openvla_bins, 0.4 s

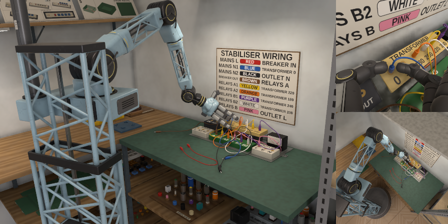R 350 33 1779, 85 49 18, 6 25 -97, 16, tips 0 -21 158, 30 125 157, 0 19 160, -30 128 153. Camera 1505, -5 -96 -29

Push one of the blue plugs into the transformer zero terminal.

127 128 128 128 128 128 11 128 132 128 128 128 128 128 124 128 128 126 130
